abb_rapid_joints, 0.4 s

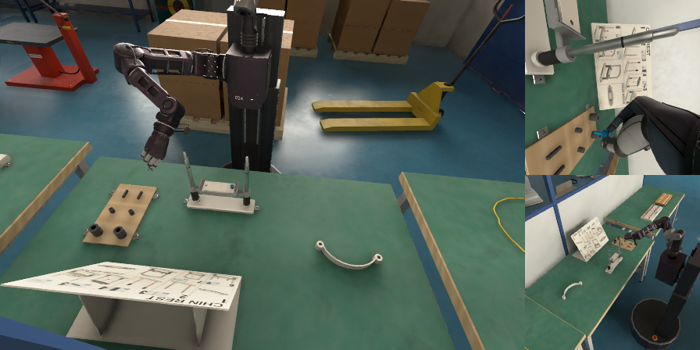R joints 115 52 -123 118 -139 69 -134, 548 -241 170, 27 -57 -78, 92 39 4, 2, tips 12 29 105, 13 50 106, 5 37 56, -9 35 50, -18 34 45. Torso joints 545. Base. Camera 1049 179 741, -68 -6 -73, -15 99 6
MoveAbsJ [114.8,51.8,-122.7,118.0,-139.2,68.8,-134.4], vmax, fine, tool0;
g_MoveTo 2.1;
Set_thumb [12.4,28.8,104.5];
Set_index [13.1,49.7,105.6];
Set_middle [5.2,37.4,56.2];
Set_ring [-8.7,34.8,49.6];
Set_little [-17.8,34.0,45.0];
Set_torso [545.4];
Set_base [0.0,0.0,0.0];

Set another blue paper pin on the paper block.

MoveAbsJ [123.1,42.1,-121.7,128.8,-131.3,74.9,-126.1], vmax, fine, tool0;
g_MoveTo 0.0;
Set_thumb [13.1,37.2,102.7];
Set_index [14.1,42.0,103.7];
Set_middle [5.1,37.1,56.3];
Set_ring [-8.9,35.0,49.3];
Set_little [-17.4,34.0,45.1];
